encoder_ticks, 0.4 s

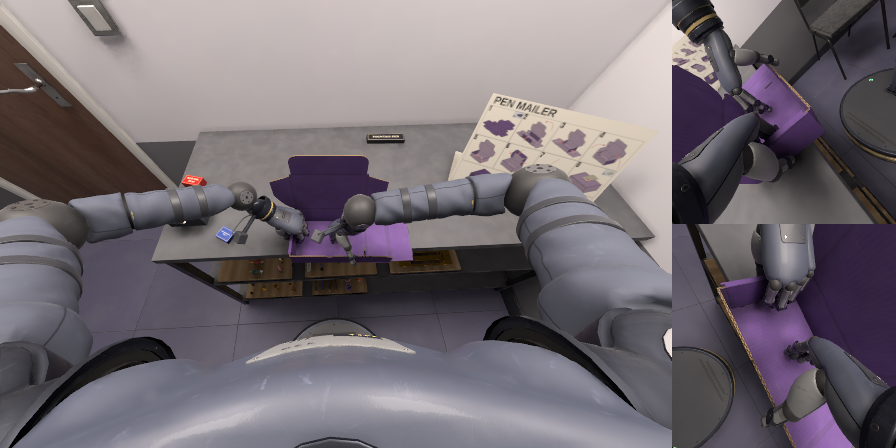R joints 67 29 -103 110 50 -67 65, 378 -38 839, -36 -15 -92, 81 43 -39, 96, tips 15 -8 124, 21 103 125, 4 104 125, -12 104 122, -28 102 103. L joints 65 43 -102 94 104 -40 -64, 432 113 818, 1 1 -100, 15 99 1, 5, tips 17 -39 124, 21 -59 125, 4 -59 124, -13 -57 122, -27 -58 109. Torso joints 766. Base. Head -3 60. Camera 114 -3 1460, 50 -3 -87, -5 -100 0
2807,2374,875,3303,2611,1284,2784,96,15,-8,124,21,103,125,4,104,125,-12,104,122,-28,102,103,2793,2538,891,3118,3232,1589,1323,5,17,-39,124,21,-59,125,4,-59,124,-13,-57,122,-27,-58,109,766,0,0,2048,2014,2734

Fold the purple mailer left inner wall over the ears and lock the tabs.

2803,2370,872,3284,2637,1291,2765,96,15,-5,123,20,103,125,5,109,126,-13,105,122,-28,102,103,2792,2536,893,3113,3234,1587,1320,8,17,-37,123,20,-61,125,4,-61,124,-13,-59,122,-27,-60,109,765,0,0,2048,2014,2734
